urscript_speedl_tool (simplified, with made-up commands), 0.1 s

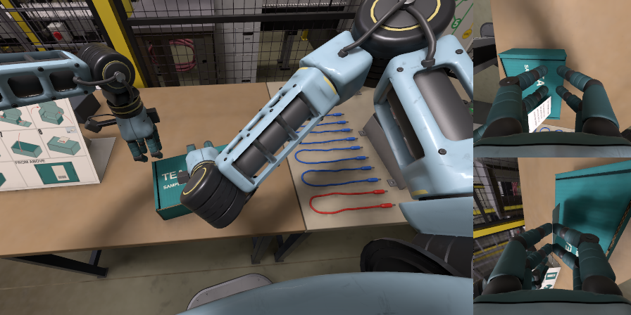R -81 397 283, -23 64 74, 19 77 -61, 0, tips 19 -5 130, 19 6 130, -19 6 130, -19 -5 130. L -217 412 314, 1 100 -4, -30 4 95, 12, tips 19 14 131, 19 -14 131, -19 -14 131, -19 14 131. Base. Camera 565, 0 81 58, 100 0 0

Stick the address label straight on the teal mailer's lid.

right: speedl(in_tool([0.002, 0.107, 0.020, 0.09, 0.02, -0.02]), a=5)
right: rq_move(255)
right: set_thumb([0.000, 0.000, 0.000])
right: set_index([0.000, 0.000, 0.000])
right: set_middle([0.000, 0.000, 0.000])
right: set_ring([0.000, 0.000, 0.000])
left: speedl(in_tool([-0.145, 0.023, -0.001, 0.23, 0.03, 0.00]), a=5)
left: rq_move(227)
left: set_thumb([0.000, 0.000, 0.000])
left: set_index([0.000, 0.000, 0.000])
left: set_middle([0.000, 0.000, 0.000])
left: set_ring([0.000, 0.000, 0.000])
set_base([0.000, 0.000, 0.00])
